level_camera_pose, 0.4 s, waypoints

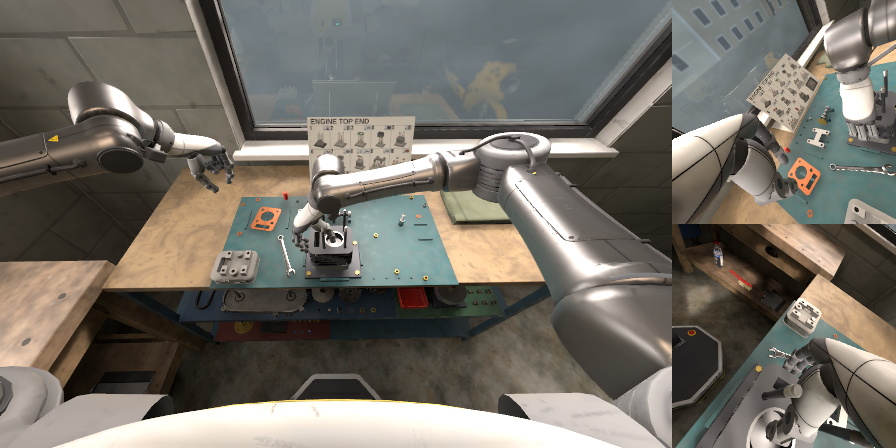R -51 553 383, 33 94 -6, -94 33 -5, 69, tips 12 8 134, 25 93 135, 7 93 136, -11 94 131. L -289 369 441, 0 100 0, -57 0 -82, 11, tips 15 -31 134, 17 -70 135, 7 -47 80, -11 -44 71. Base. Head 0 50. Camera 666, 0 77 64, 100 0 0
R487638346533594494406533495069t500500500i500500500m500500500r500500500 L428592360500600500443500418011t500500500i500500500m500500500r500500500 B500500500 E500500

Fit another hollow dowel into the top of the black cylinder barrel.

R487622346533594494406533495069t500499500 Lm500500499
